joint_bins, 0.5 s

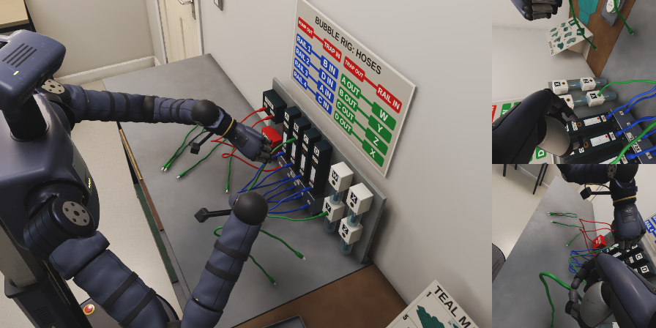R joints 39 47 -18 113 89 -96 -31, 453 -219 267, 0 0 -100, 23 97 0, 0, tips 17 37 107, 19 52 109, 7 45 63, -10 43 56, -22 42 51. L joints 58 17 -54 104 31 -70 -28, 611 -22 286, 72 15 -68, -21 98 0, 11, tips 15 -28 124, 15 -66 125, 6 -43 74, -10 -40 66, -21 -39 59. Torso joints 790. Base. Camera 230 -844 1157, 26 66 -71, 93 -36 0

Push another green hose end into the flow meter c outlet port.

125 129 127 127 146 117 97 0 128 128 128 128 128 128 128 128 128 128 128 128 128 128 128 128 128 128 128 128 128 128 30 128 128 128 128 128 128 128 128 128 128 128 128 128 128 128 128 128 128 128
